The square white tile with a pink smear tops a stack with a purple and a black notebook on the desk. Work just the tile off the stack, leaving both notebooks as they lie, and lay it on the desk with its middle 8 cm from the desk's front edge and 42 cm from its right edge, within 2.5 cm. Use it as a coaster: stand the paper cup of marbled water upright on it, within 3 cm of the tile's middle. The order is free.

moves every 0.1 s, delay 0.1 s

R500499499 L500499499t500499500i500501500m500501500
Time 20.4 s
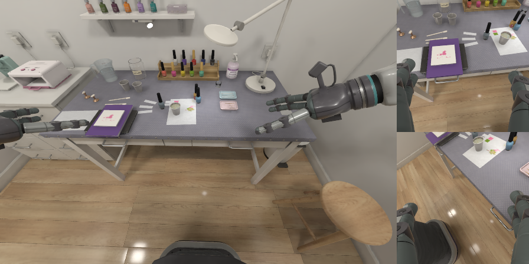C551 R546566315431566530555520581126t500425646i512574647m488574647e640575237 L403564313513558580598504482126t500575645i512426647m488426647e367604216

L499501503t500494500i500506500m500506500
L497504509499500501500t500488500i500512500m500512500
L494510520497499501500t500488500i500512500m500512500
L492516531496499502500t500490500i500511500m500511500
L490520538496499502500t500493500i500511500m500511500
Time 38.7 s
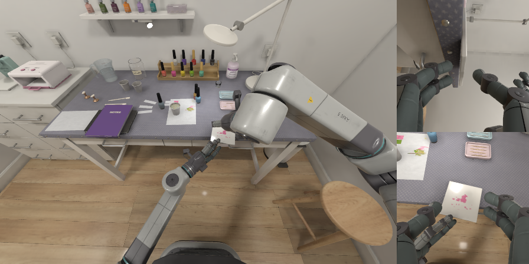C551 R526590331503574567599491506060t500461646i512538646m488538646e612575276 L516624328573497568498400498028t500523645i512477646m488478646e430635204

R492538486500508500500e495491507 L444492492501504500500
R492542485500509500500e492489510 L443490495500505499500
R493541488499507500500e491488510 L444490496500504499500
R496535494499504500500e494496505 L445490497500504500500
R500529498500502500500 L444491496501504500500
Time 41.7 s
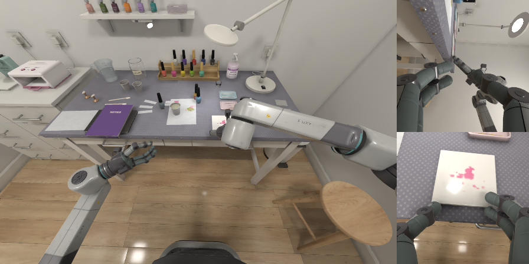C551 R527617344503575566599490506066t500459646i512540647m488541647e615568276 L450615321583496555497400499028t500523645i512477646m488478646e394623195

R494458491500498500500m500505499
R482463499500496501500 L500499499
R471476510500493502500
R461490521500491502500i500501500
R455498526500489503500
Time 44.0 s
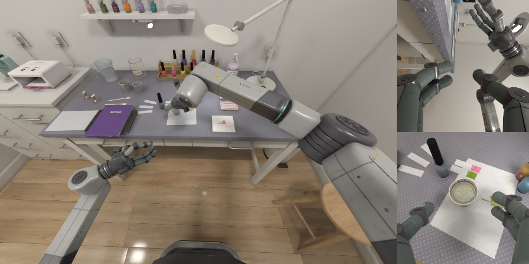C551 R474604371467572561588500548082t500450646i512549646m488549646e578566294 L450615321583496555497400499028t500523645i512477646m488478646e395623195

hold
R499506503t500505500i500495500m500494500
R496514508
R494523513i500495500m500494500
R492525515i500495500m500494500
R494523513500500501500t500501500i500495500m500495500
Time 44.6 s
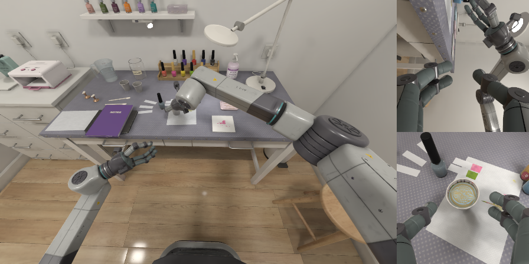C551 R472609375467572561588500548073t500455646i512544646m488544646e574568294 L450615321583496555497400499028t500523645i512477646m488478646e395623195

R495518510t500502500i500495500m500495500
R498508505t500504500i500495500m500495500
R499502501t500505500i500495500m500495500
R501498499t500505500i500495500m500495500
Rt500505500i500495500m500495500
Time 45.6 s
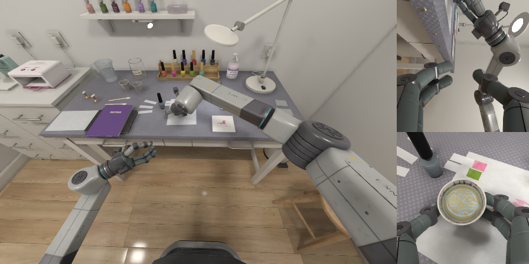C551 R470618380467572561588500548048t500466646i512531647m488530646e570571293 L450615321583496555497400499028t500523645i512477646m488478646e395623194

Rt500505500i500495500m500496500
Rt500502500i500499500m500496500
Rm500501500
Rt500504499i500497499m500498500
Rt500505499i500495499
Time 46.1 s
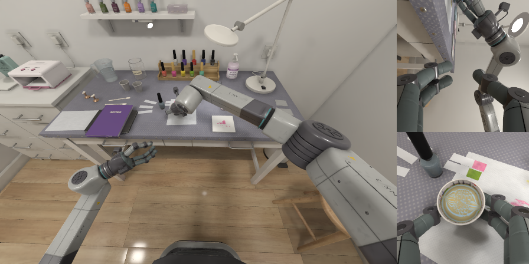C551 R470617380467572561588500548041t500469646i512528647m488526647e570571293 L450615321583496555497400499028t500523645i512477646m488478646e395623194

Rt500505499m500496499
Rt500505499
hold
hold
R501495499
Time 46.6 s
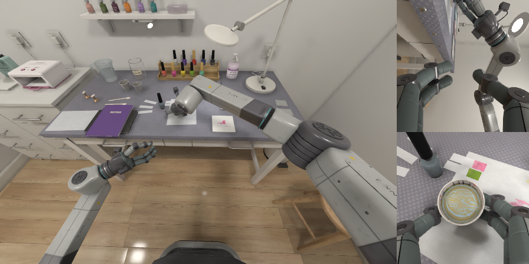C551 R470618380467572561588500548038t500470646i512527647m488525646e570571293 L450615321583496555497400499028t500523645i512477646m488478646e395623194

R501491499
R501485499
R501483499
R501483499
R501487499
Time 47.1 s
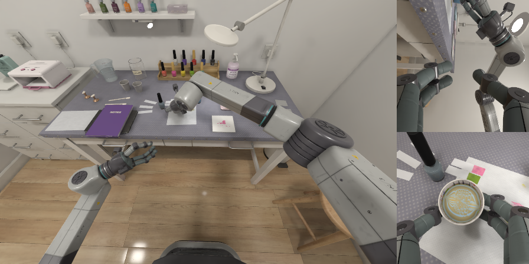C551 R470613380467572561588500548038t500471645i512526647m488525646e570569294 L450615321583496555497400499028t500523645i512477646m488478646e395623194

R501492499
hold
hold
hold
hold
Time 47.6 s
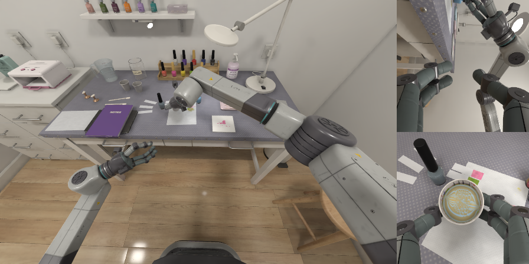C551 R470610380467572561588500548037t500471645i512526647m488524646e570568294 L450615321583496555497400499028t500523645i512477646m488478646e395623194

hold
hold
hold
hold
hold
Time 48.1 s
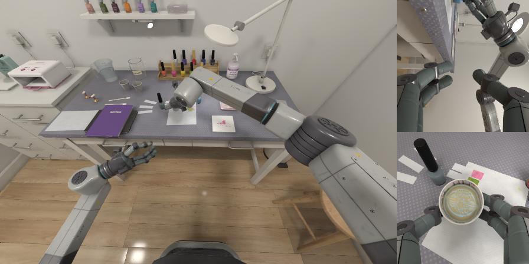C551 R470610380467572561588500548037t500471645i512526647m488524646e570568294 L450615321583496555497400499028t500523645i512477646m488478646e395623194

R507498496
R516498493500501500500
R530498489500503500500
R539497486500505500500
R548497483500506500500
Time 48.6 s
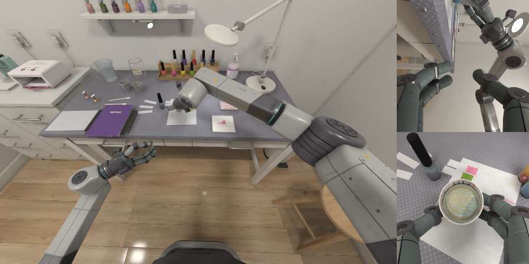C551 R476610377468572561589500546037t500471645i512526647m488524646e577568293 L450615321584496555497400499028t500523645i512477646m488478646e395623194

R551497481500505500500
R556498480500506500500
R554497481500506500500
R554497481500506500500
R554497480500506500500
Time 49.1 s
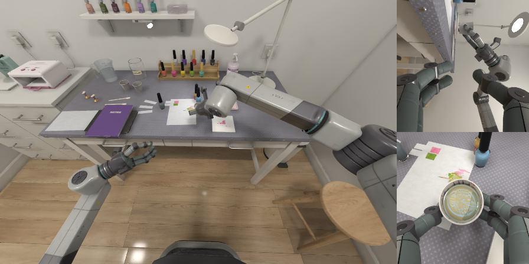C551 R503609368474572565593500537037t500472645i512526647m488524646e601568285 L450615321584496555497400499028t500523645i512477646m488478646e394623195

R550498481499505500500
R543499484499504500500
R533505489500504500500
R520512493
R508516496
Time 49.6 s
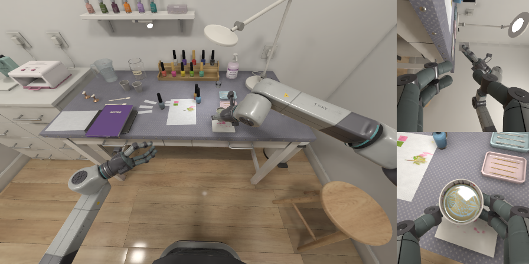C551 R527610360480572567596501528037t500472645i512526647m488524646e619568272 L450615321584496555497400499028t500523645i512477646m488478646e394623195

R503514498
R500507499
hold
hold
hold
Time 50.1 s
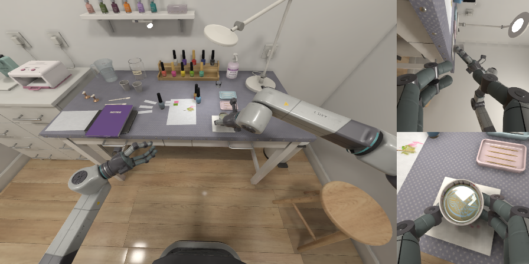C551 R529616359480572567596500528037t500472645i512526647m488524646e621570270 L450615321584496555497400499028t500523645i512477646m488478646e394623195

hold
hold
hold
hold
hold
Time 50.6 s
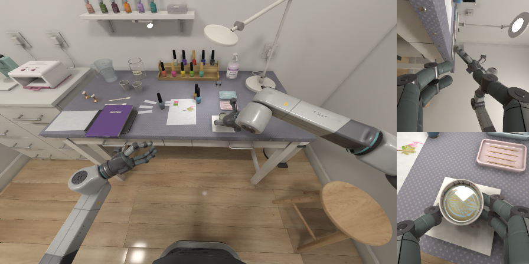C551 R529616359480572567596500528037t500472645i512526647m488524646e621570271 L450615321584496555497400499028t500523645i512477646m488478646e394623195

hold
hold
hold
hold
hold
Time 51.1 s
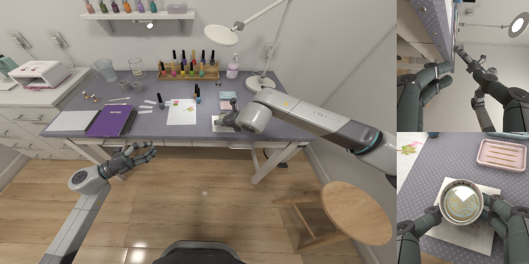C551 R529616359480572567596500528037t500472645i512526647m488524646e621570271 L450615321584496555497400499028t500523645i512477646m488478646e394623195

R499499500t500502500i500499500m500499500
Rt500493500i500508500m500509501
R500498499t500484501i500518501m500519501
Rt500481500i500520500m500521500
hold
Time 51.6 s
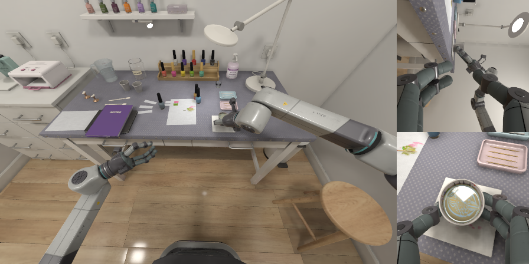C551 R528616359480572567596500528050t500465646i512533647m488532647e620570271 L450615321583496555497400499028t500523645i512477646m488478646e394623195

R500499499
hold
hold
hold
hold
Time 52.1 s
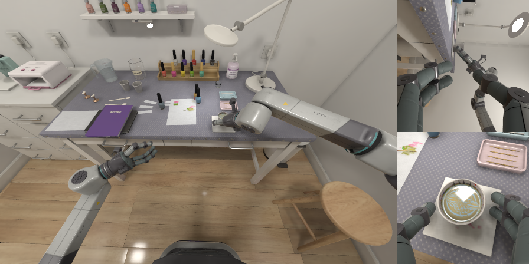C551 R528616359480572567596500528078t500452645i512547647m488546646e620570271 L450615321583496555497400499028t500523645i512477646m488478646e394623195

R501495497
R502489492
R505480485
R507471477
R508464472
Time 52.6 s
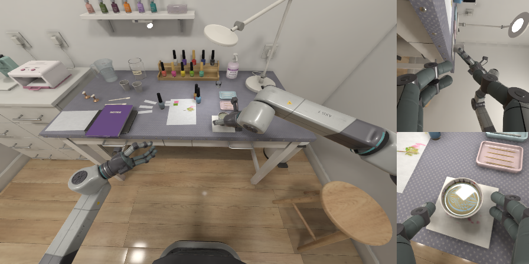C551 R529612356480572567596500528078t500452645i512547647m488546646e622568269 L450615321584496555497400499028t500523645i512477646m488478646e394623195

R508463471
R507467475
R505477481
R503486489
R501493495
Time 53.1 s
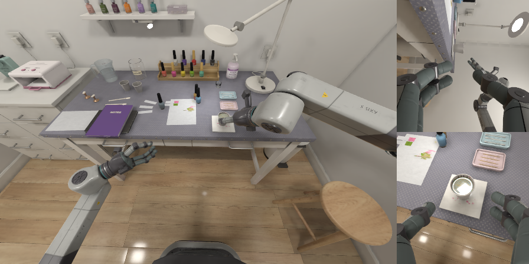C551 R533596344480571567596500528078t500452645i512547647m488546646e629562264 L450615321584496555497400499028t500523645i512477646m488478646e394623195

hold
hold
hold
hold
hold
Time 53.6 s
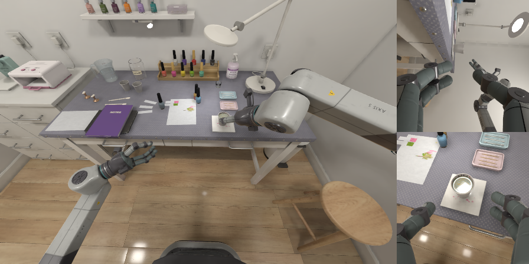C551 R533595342480572567596500528078t500452645i512547647m488546646e629561263 L450615321584496555497400499028t500523645i512477646m488478646e394623195

hold
hold
hold
hold
hold
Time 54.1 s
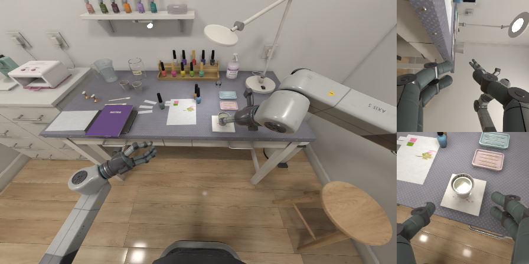C551 R533595343480572567596500528078t500452645i512547647m488546646e629561263 L450615321584496555497400499028t500523645i512477646m488478646e394623195

hold
hold
hold
hold
hold
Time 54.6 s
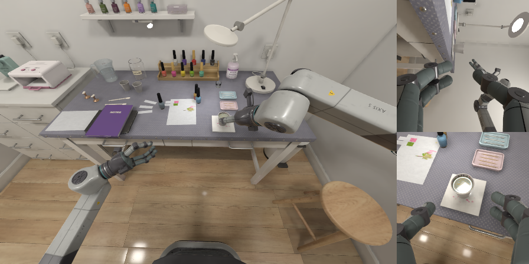C551 R533595343480572567596500528078t500452645i512547647m488546646e629561263 L450615321584496555497400499028t500523645i512477646m488478646e394623195

done
